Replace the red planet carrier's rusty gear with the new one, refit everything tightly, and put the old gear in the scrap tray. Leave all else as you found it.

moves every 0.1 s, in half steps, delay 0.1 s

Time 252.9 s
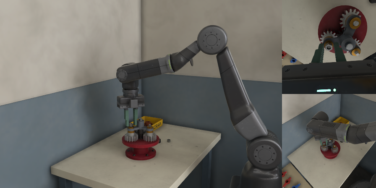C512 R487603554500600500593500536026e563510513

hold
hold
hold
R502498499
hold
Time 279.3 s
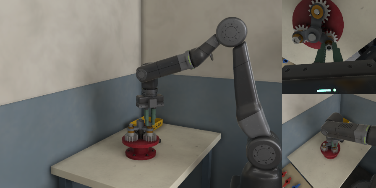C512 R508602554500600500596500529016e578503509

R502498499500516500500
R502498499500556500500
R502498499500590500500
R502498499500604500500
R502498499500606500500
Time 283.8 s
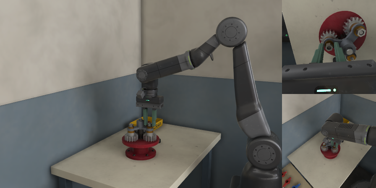C512 R508602554500600500402500519026e578503509

R502498499500396500500
R502498499500396500500
R502500499500394500500
R502500499500394500500
R502498499500396500500
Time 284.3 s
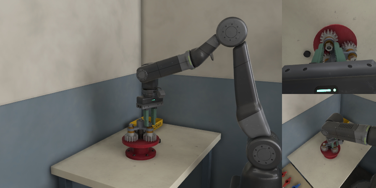C512 R508602554500600500432500427026e578503509

R502498499500396500500
R502498499500396500500
R502500499500396500500
R502500499500396500500
R502500499500394500500
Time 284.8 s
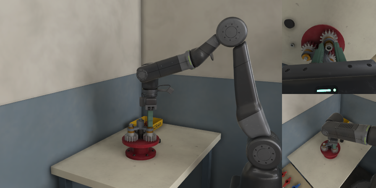C512 R508602554500600500534500406026e578503509

R499498498500394500500
R499498498500396500500
R502498499500396500500
R502498499501396502500
R502498499501396502500
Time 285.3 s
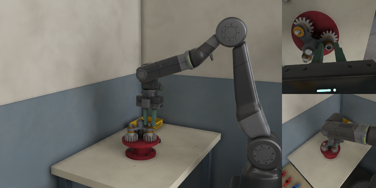C512 R508602554500600500595500469026e578503509

R502500499502396499500
R502500499502412499500
R502500499500452500500
R502498499
hold
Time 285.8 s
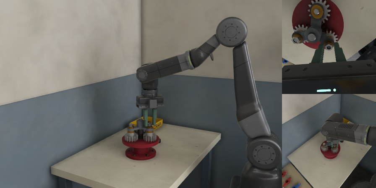C512 R508602554500600500595500530026e578503509

R502498499500500500474
hold
hold
hold
hold
hold
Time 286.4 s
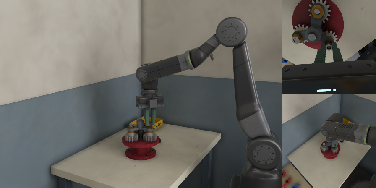C512 R508602554500600500595500530016e578503509

R502500499500518500500
R502500499500558500500
R502500499500592500500
R502500499500604500500
R502500499500604500500
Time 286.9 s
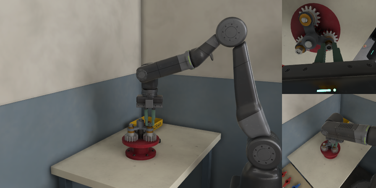C512 R508602554500600500595500470016e578503509

R502500499500604500500
R502500499500604500500
R502500499500604500500
R502500499500606500500
R502500499500606500500
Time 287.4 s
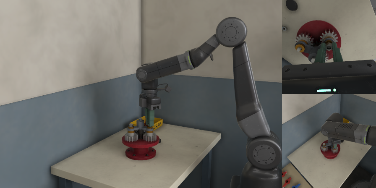C512 R508602554500600500526500403016e578503510

R502500499500604500500
R502500499500604500500
R502500499500604500500
R502500499500604500500
R502500499500606500500
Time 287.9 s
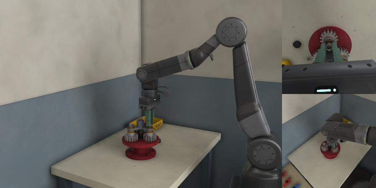C512 R508603554500600500426500433016e578503510

R501500497500606500500
R501500497500604500500
R501500497500604500500
R501500497500604500500
R501500497500604500500
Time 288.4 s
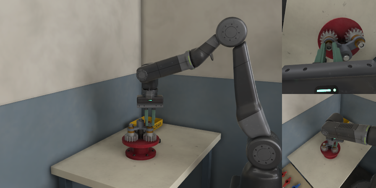C512 R508603554500600500402500517016e578503509

R501500497500606500500
R501500497500606500500
R501500497500604500500
R501500497500604500500
R501500497500604500500
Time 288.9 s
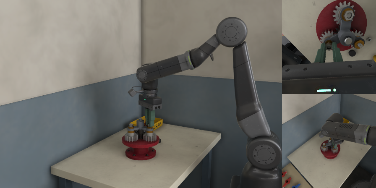C512 R508603554500600500462500593016e578503509

R501500497500604500500
R501500497500588500500
R501500497500548500500
hold
hold
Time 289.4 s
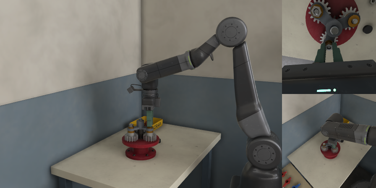C512 R508603554500600500523500597016e578503509

R502500499500500500510
hold
hold
hold
R499498498500496500500
R499498498500462500500
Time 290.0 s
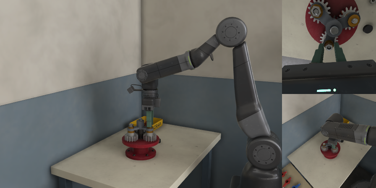C512 R508603554500600500522500597026e578503509

R502498499500422500500
R502498499500400500500
R502498499500396500500
R502498499500396500500
R502500499500396500500
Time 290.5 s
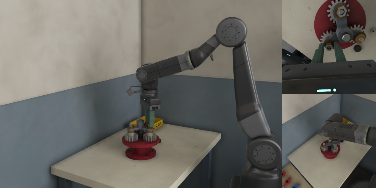C512 R508603554500600500446500584026e578503509

R502500499500396500500
R502498499500394500500
R502498499500394500500
R502500499500396500500
R502500499500396500500
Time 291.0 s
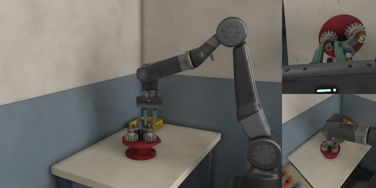C512 R508603554500600500400500499026e578503509

R502498499500396500500
R500498500500396500500
R500498500500396500500
R502500499500394500500
R502500499500394500500
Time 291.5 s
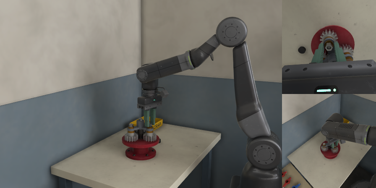C512 R508603554499600500447500415026e578503509

R502498499500396500500
R502498499500396500500
R502498499502396499500
R501500497502396499500
R501500497500396500500
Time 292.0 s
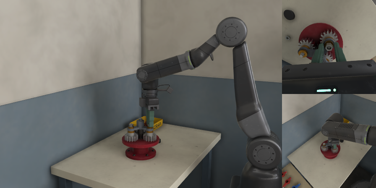C512 R508603554500600500544500410026e578503509

R502498499500394500500
R502498499500394500500
R502498499500396500500
R500500500500396500500
R500500500500398500500
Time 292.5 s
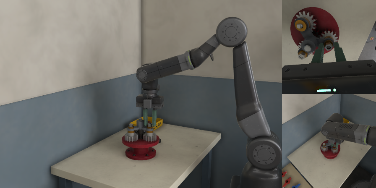C512 R508603554500600500599500489026e578503509

R502498499500432500500
R502498499500474500500
hold
R502500499500500500474
hold
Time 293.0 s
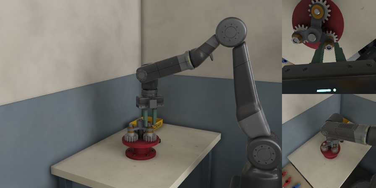C512 R508603554500600500595500530026e578503510

hold
hold
hold
hold
R502498499500504500500
R502498499500536500500
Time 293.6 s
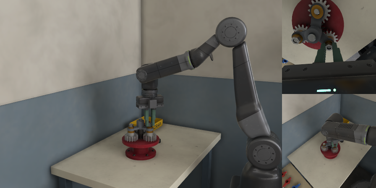C512 R508603554500600500596500528016e578503510

R502498499500578500500
R502498499500600500500
R502498499500604500500
R502498499500604500500
R502498499500604500500
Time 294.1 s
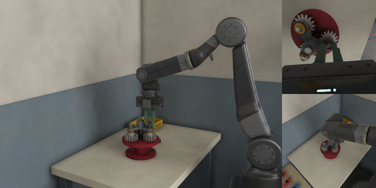C512 R508603554500600500577500436016e578503510

R502498499500604500500
R502498499500606500500
R502498499502606499500
R502498499500604500500
R502498499500604500500
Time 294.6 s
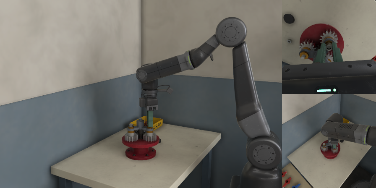C512 R508603554500600500486500401016e578503510

R502498499500604500500
R502498499500604500500
R502498499500606500500
R501498497500606500500
R501498497500604500500
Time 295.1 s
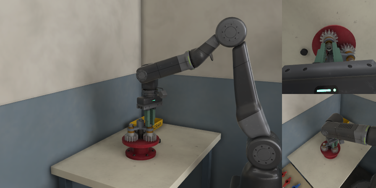C512 R508603554500600500409500459016e578503510

R501498497500604500500
R502498499500604500500
R502498499500604500500
R501498497500606500500
R501498497500606500500
